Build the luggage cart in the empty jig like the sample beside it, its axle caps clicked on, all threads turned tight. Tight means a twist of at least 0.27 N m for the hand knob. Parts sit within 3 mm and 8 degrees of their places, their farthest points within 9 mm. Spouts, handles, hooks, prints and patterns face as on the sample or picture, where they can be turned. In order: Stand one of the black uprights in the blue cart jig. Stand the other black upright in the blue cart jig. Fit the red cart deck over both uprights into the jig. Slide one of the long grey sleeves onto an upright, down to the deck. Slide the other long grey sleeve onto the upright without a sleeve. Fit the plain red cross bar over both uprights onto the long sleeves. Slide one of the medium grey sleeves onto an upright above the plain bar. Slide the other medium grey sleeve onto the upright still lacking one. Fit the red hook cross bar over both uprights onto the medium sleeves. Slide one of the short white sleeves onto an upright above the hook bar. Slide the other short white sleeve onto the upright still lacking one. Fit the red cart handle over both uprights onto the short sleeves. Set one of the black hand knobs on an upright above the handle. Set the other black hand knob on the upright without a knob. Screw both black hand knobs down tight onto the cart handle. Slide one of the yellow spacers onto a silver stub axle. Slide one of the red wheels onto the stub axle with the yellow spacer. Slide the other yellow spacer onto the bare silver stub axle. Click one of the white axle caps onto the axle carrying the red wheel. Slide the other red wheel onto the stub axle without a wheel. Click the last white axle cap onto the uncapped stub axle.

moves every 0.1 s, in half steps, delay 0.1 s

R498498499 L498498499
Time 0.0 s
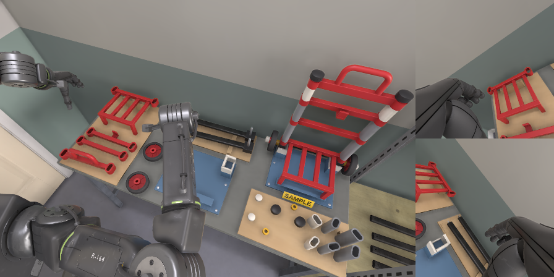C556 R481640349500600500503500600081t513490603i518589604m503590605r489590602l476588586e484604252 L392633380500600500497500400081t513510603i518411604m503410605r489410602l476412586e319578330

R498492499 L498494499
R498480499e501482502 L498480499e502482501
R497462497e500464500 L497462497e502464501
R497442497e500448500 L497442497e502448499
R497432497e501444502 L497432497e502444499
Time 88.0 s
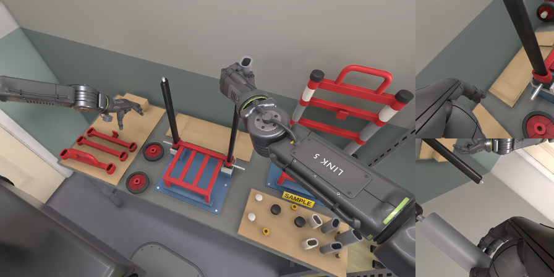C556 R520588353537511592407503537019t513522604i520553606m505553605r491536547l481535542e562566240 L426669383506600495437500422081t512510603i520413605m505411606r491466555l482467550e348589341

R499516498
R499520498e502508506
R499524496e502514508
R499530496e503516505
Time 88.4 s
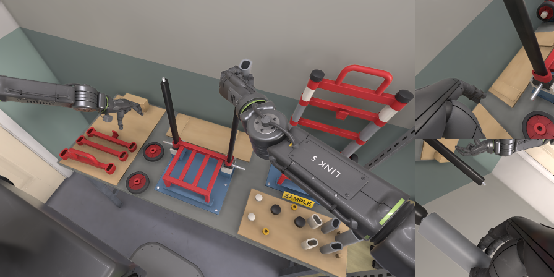C556 R520591353537510592407503537019t513522604i520553606m505553605r491536547l481535542e562568241 L426669383506600495437500422081t512510603i520413605m505411606r491466555l482467550e348589341

R499538496e504532509
R499558498e507548511
R499580498e507564513
R501604498e506576515
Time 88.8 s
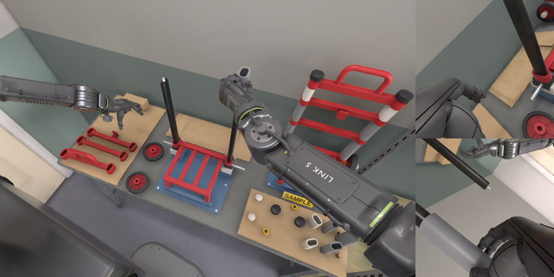C556 R520598353537510592407503537019t513522604i520553606m505553605r491536547l481535542e563574242 L426669383506600495437500422081t512510603i520413605m505411606r491466555l482467550e349589341

R501618496
R499624496
R499628496
R499628496
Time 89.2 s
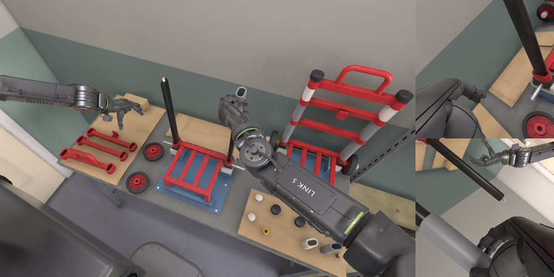C556 R521617353537510592407503537019t513522604i520553606m505553605r491536547l481535542e563589244 L426669383506600495437500422081t512510603i520413605m505411606r491466555l482467550e349588342

R499628496e487590512
R499628496e484584510
R499628496e481580513
R499628496e477576514
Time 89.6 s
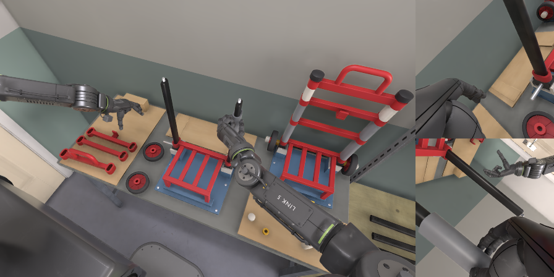C556 R521638353537510592407503537019t513522604i520553606m505553605r491536547l481535542e561603245 L426669383506600496437500422081t512510603i520413605m505411606r491466555l482467550e349589341

R499628496
R499624496
R499616496
R499598496
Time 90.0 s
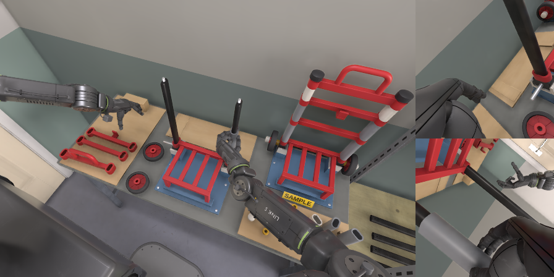C556 R521658353537510592407503537019t513522604i520553606m505553605r491536547l481535542e557614248 L426669383506600495437500422081t512510603i520413605m505411606r491466555l482467550e348589341

R499580496
R499556496
R499538496
R499520498
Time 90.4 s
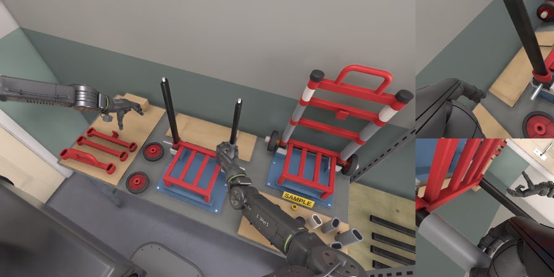C556 R520671353537510592407503537019t513522604i520553606m505553605r491536547l481535542e553620250 L426669383506600495437500422081t512510603i520413605m505411606r491466555l482467550e348589341

hold
R499502498
hold
hold
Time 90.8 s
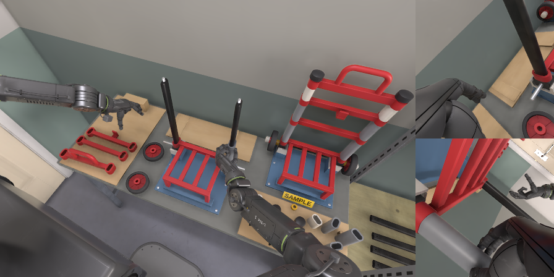C556 R520673353537510592407503537019t513522604i520553606m505553605r491536547l481535542e553621250 L426669383506600495437500422081t512510603i520413605m505411606r491466555l482467550e348589341

R499498496t501510498i499493498m500496499e502494506
R498498494t501500500i500499500m500499500
Rt500499500i500501500m500501500
Rt500499500i500502500m500502500
Rt500499500i500502500m500503500
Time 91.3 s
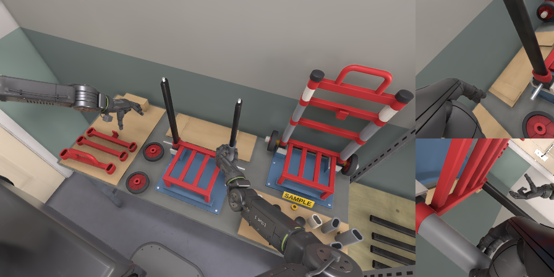C556 R520673352537511592407503537023t512519605i520555606m505554605r491536547l481535542e553620251 L426669384506600495437500422081t512510603i520413605m505411606r491466555l482467550e349589341

Rt500498500i500503500m500503500
Rt500493500i500510500m500508500r500499503l501499502
Rt500494500i500509499m500508500l501499504
Rt500497500r500498506l500499503
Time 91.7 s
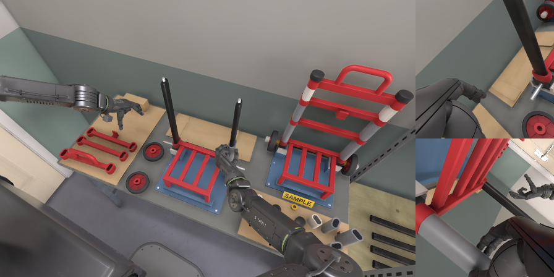C556 R520673352537510592407503537029t512517605i520559606m506559605r491536547l482535543e553620251 L426669383506600495437500422081t512510603i520413605m505411606r491466555l482467550e348589341

Rl500499505
R498496494t500498500i500502500m500503500r500500503l500499503
R493492483t500493500i500507500m500508500r500500502l501499503
R487486468501502502500t500493500i500507500m500508500r500500502
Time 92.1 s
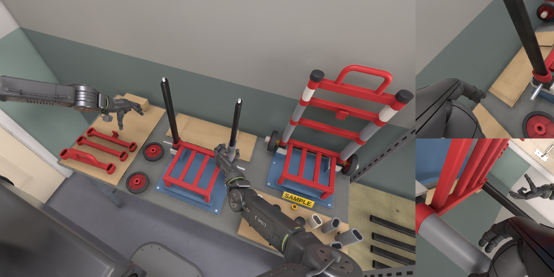C556 R520673352537510592407503537041t512513605i520566605m506566605r491534553l482533548e553620250 L426669383506600495437500422081t512510603i520413605m505411606r491466555l482467550e349589341

R481480453501504502500
R480476441501506504500
R484476438503510510500
R490476439504514515500
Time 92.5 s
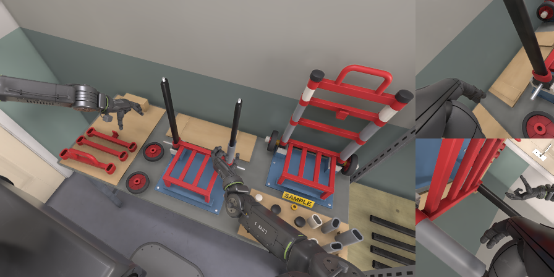C556 R518670345539511591408502539053t512507605i520572605m506573605r491534555l482532549e555619243 L426669383506600495437500422081t512510603i520413605m505411606r491466555l482467550e348589341

R497478441504522524500
R502478444506528530500
R506482445507532533500
R511482447507534535500e498508469
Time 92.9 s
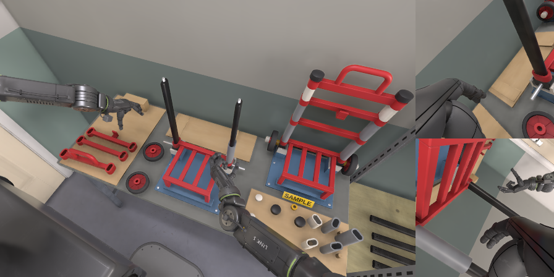C556 R517667337546514588412492548053t512507605i520572605m506573605r491534555l482532550e556620238 L426669383506600495437500422081t512510603i520413605m505411606r491466555l482467550e349589341

R512484451508534537500
R514484453508534537500
R517486454508534537500
R519486456510534537500
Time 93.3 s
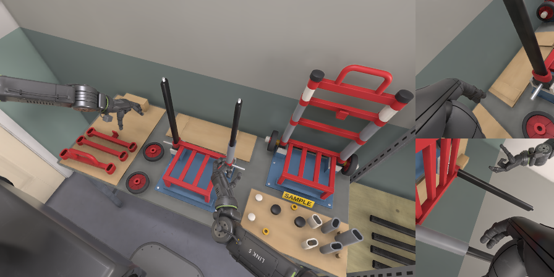C556 R519665328558522578426473562053t512507605i520572605m506573605r491534555l482532550e556621233 L426669383506600495437500422081t512510603i520413605m505411606r491466555l482467550e349589341

R522488457510534537500
R526492458512536536500
R531496459514534536500
R533496460515534535500e485520467
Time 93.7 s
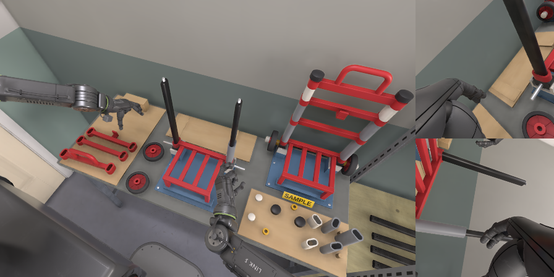C556 R523663321566532568447456573053t512507605i520572605m506573605r491534555l482532550e555623228 L426669383506600495437500422081t512510603i520413605m505411606r491466555l482467550e349589341

R537498459517534535500e481524458
R539500459517534535500e477528450
R541502460519534534500e474528449
R544504462519534534500e472526449
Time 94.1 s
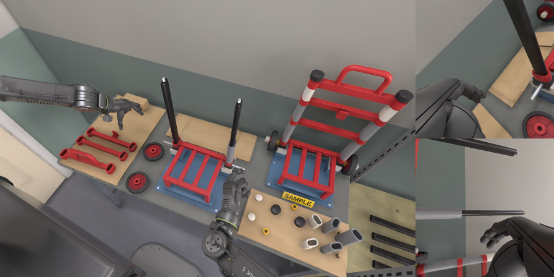C556 R530663314571541557475440576053t512507605i520572605m506573605r491534555l482532550e551627220 L426669383506600495437500422081t512510603i520413605m505411606r491466555l482467550e349589341

R548506461521534532500e471524452
R550506462523532531500e471522452
R552508462523532531500e469522454
R554510463525532531500e467524455
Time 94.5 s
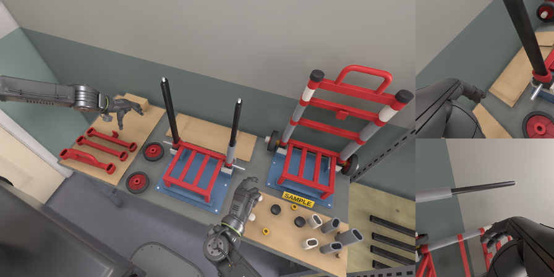C556 R538664308573549549500429571053t512507605i520572605m506573605r491534555l482532550e547630212 L426669383506600495437500422081t512510603i520413605m505411606r491466555l482467550e349589341

R556512462525532531500e464524456
R556512462527534530500e460526459
R558512462527534530500e456526460
R559514464527534530500e453528463
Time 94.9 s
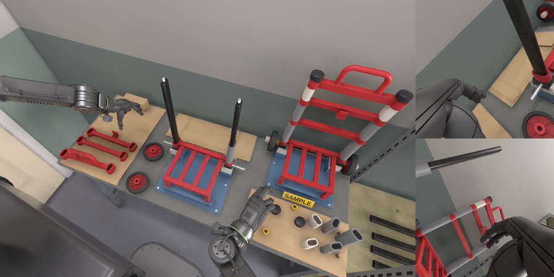C556 R547667302571555543525423558053t512507605i520572605m506573605r491534555l482532550e541634205 L426669383506600495437500422081t512510603i520413605m505411606r491466555l482467550e349589341

R561514465526534528500e449530464
R561514465526534528500e444534467
R559514466526534528500e437538473
R559514466526534528500e432540477
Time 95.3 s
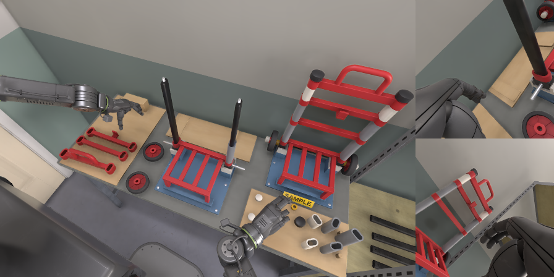C556 R556669297569561538547422540053t512507605i520572605m506573605r491534555l482532550e533639199 L426669383506600495437500422081t512510603i520413605m505411606r491466555l482467550e349589342

R560514468528534528500e426544484
R560514470527534526500e422546494
R558514470527534526500e433542503
R559514472527534526500e443536513
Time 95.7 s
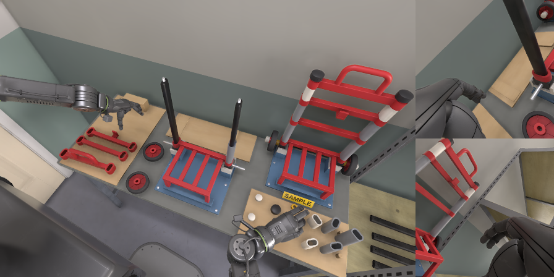C556 R566672292566566535565426518053t512507605i520572605m506573605r491534555l482532550e521645197 L426669383506600495437500422081t512510603i520413605m505411606r491466555l482467550e349589342

R557512473527534526500e446536523
R559512474527536526500e456534528
R557512475527536526500
R558512476527536526500
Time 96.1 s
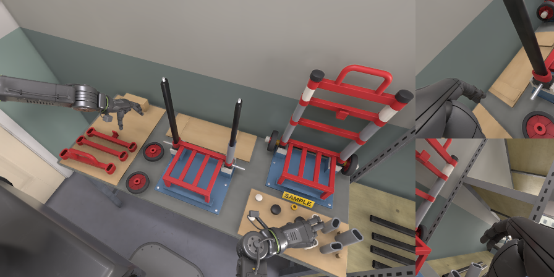C556 R576674287562571533576436494053t512507605i520572605m506573605r491534555l482532550e514650201 L426669383506600495437500422081t512510603i520413605m505411606r491466555l482467550e349589342

R556510479527536524500
R556510479525536524500e478526551
R557508481527538524500e476528558
R555508481527538524500e474528567
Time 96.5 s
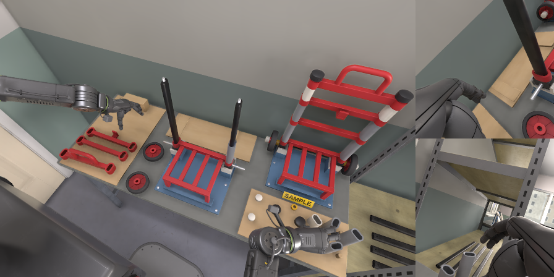C556 R585676284559574532581449469053t512507605i520572605m506573605r491534555l482532550e511654208 L426669383506600495437500422081t512510603i520413605m505411606r491466555l482467550e349589342

R554508484526538522500e475528577
R554510484525538522500e484522579
R554510486524538521500e488518588
R557510487524540521500e495512592
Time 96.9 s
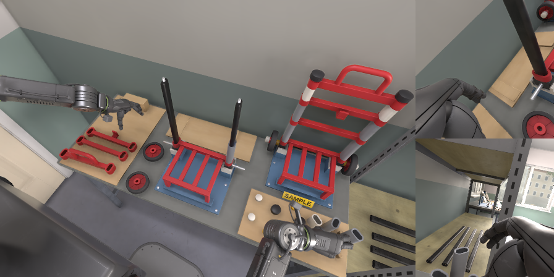C556 R594678281556577531577466446053t512507605i520572605m506573605r491534555l482532550e508658220 L426669383506600495437500422081t512510603i520413605m505411606r491466555l482467550e349589341

R557512489526540522500
R559516489525540522500
R560520491524538521500
R559524495522534519500
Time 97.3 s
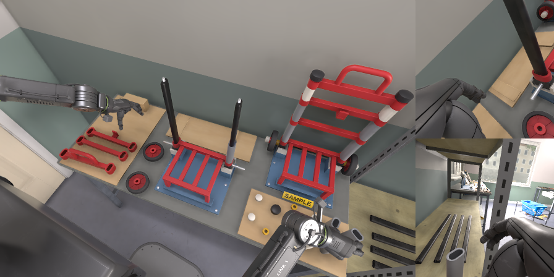C556 R602680280553579530568482429053t512507605i520572605m506573605r491534555l482532550e509659230 L426669383506600495437500422081t512510603i520413605m505411606r491466555l482467550e349589341

R555530498519530516500
R550532501516524512500
R538530504510516508500
R526524504505508505500
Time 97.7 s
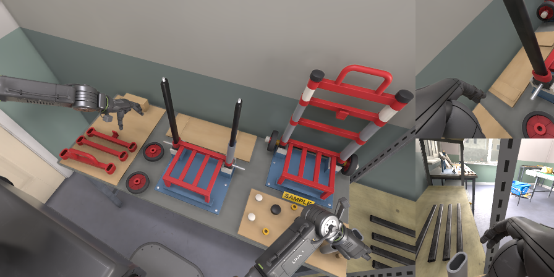C556 R612685280551581530554497416053t512507605i520572605m506573605r491534555l482532550e517655242 L426669383506600495437500422081t512510603i520413605m505411606r491466555l482467550e349589341

hold
hold
hold
R499500498
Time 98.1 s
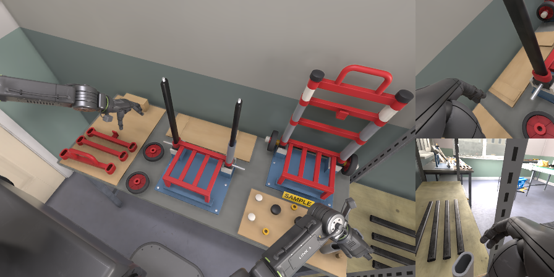C556 R614688281550581530552500415053t512507605i520572605m506573605r491534555l482532550e518654243 L426669383506600495437500422081t512510603i520413605m505411606r491466555l482467550e349589341

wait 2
R504504501
R507512504
R512522507
R518528512
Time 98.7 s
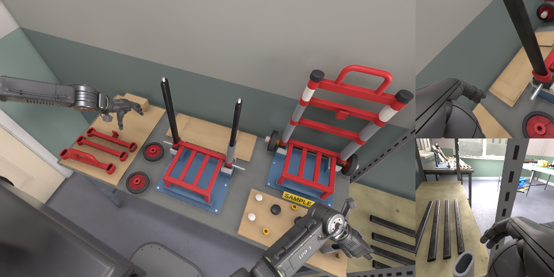C556 R615689281550581530552499415053t512507605i520572605m506573605r491534555l482532550e519654244 L426669383506600495437500422081t512510603i520413605m505411606r491466555l482467550e349589341

R520530511502500499500
R520530511
R515526509
R512520505
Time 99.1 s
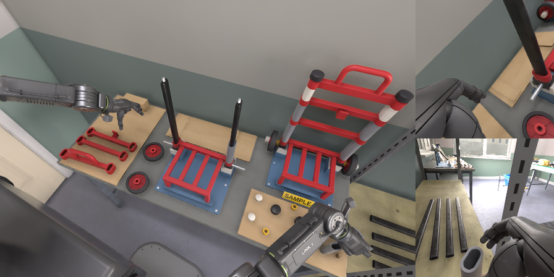C556 R618694283550581530552500415053t512507605i520572605m506573605r491534555l482532550e522652247 L426669383506600495437500422081t512510603i520413605m505411606r491466555l482467550e349589341

R507512502
hold
hold
hold
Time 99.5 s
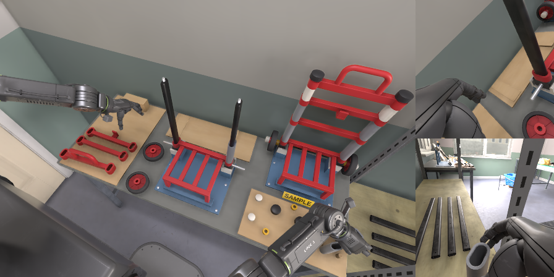C556 R620696284550581531552500415053t512507605i520572605m506573605r491534555l482532550e523651248 L426669383506600495437500422081t512510603i520413605m505411606r491466555l482467550e349589341

Rt500502500i499498500m500498500
R500500500t500506500i499495500m500495500
Ri500495500
Rt500505500i500495500m500495500
R502500499t500504500i500495500m500495500
Rt500504500i500495500m500495500
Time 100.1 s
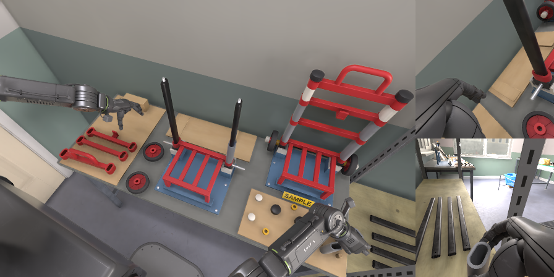C556 R620697284550581531552500415043t512512605i520567605m506568605r491534555l482532550e523651248 L426669383506600495437500422081t512510603i520413605m505411606r491466555l482467550e349589341

R499500498t500504500i500495500m500495500
Rt500499500i500501500m500495500
Rt501504500i500499500m500499500
Rt501510498i499496499m500497498r500500498l500501499
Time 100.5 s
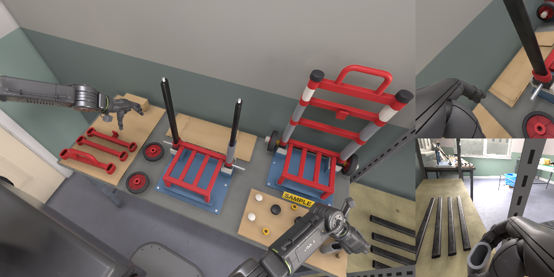C556 R620697284550581531552500415038t512513605i520564605m506563606r491534555l482532550e523650248 L426669383506600495437500422081t512510603i520413605m505411606r491466555l482467550e349589341

Rt501515497i499493499m500495498l501500498
R499496498t500510498i500495499m500496498r500500498l501500498 L498500499t501493501i500502500m500502499
R499484498t500511498i500494499m500494499r500500498l501500498 L489506499500498500500t501488501i500508500m500508499
R499470498r500500498l500500498 L477514498502496499500t500485501i500511500m500512500
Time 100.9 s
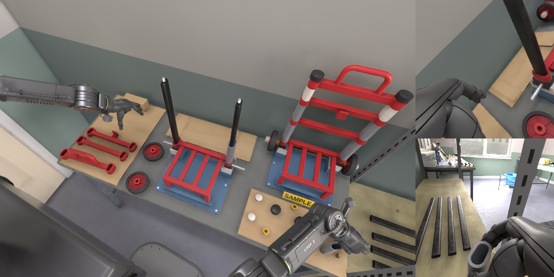C556 R620697284550581531552500415036t513515604i520563605m506564605r491534553l483533548e523651248 L426669383506600495437500422079t513506604i520415606m505413605r491466555l482467550e348589341

R499448498r500500498l500500498 L458530499502492499500t500488500m500513500
R498428499500498500500r500500498l500500498 L438544502504488499500t500488500i500509499m500513500
R492404502500494500500t501512498m499493498r500500498 L419560505502482499500t500488500i500511500m500512500
R484384508502486499500t501513498i499493499m499492498r500500498l500501498 L403574507501478498500t500493500i500512500m500512500
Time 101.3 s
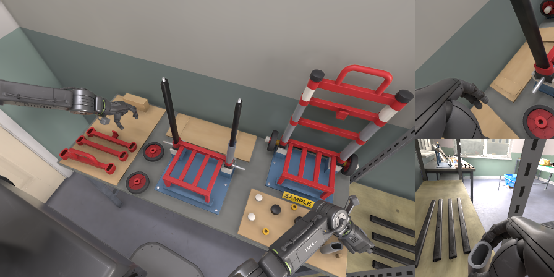C556 R620688284550581531553500415035t512515604i520562605m506563605r492534551l482533545e522651248 L420674384506600497441501419049t513490605i520428605m505429605r491466555l482467550e345591338

R470374518503474497500t501515497r500501498e476512496 L393582510500472494500t500495500i500505500m500505500
R459372525507464496500m500492498r500501498 L389586511497470490500i500505500m500504500
R450382532507454496500l500501499 L387588511495470489500t500494499l500500499
R447394535509450496500r500501499 L386586507493474489500t500499500i500502500l500499500
